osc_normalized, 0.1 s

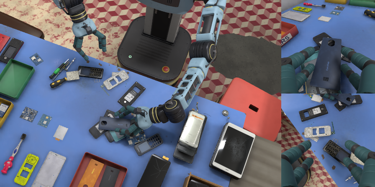R 526 -132 893, 35 46 -82, 79 -61 -1, 60, tips 19 -38 131, 19 38 131, -19 38 131, -19 -37 131. L 727 62 794, 38 -80 -47, -91 -42 -3, 46, tips 19 30 131, 19 -32 132, -19 -35 132, -19 33 132. Camera 1030 204 1867, -38 -10 -92, -36 93 5

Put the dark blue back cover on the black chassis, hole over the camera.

[0.000, 0.000, 0.000, 0.000, 0.000, 0.000, -0.07, 0.000, 0.000, 0.000, 0.000, 0.000, 0.000, 0.000, 0.000, 0.000, 0.000, 0.000, 0.000, 0.000, 0.000, 0.000, 0.000, 0.000, 0.000, 0.36, 0.000, -0.017, 0.000, 0.000, 0.017, 0.000, 0.000, -0.022, -0.006, 0.000, 0.021, -0.006]
